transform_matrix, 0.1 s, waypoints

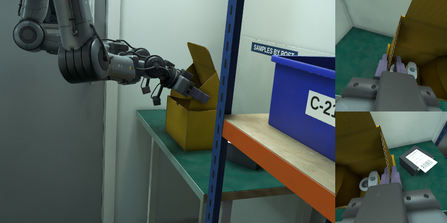R 512 -35 182, 88 0 -48, -1 -100 -1, 6. L 511 153 183, 88 6 -48, 8 -100 3, 22. Base. Camera 23 -1136 467, 30 91 -27, 95 -30 7
right matrix: 0.479 -0.005 0.878 0.512 -0.010 -1.000 -0.001 -0.035 0.878 -0.008 -0.479 0.182; gripper: 0.006
left matrix: 0.472 0.082 0.878 0.511 0.062 -0.996 0.060 0.153 0.879 0.027 -0.476 0.183; gripper: 0.022
base: 0.000 0.000 0.000

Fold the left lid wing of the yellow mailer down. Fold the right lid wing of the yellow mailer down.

right matrix: 0.499 -0.011 0.866 0.509 -0.009 -1.000 -0.007 -0.036 0.866 -0.004 -0.499 0.178; gripper: 0.000
left matrix: 0.473 0.083 0.877 0.510 0.061 -0.996 0.061 0.153 0.879 0.025 -0.476 0.182; gripper: 0.021
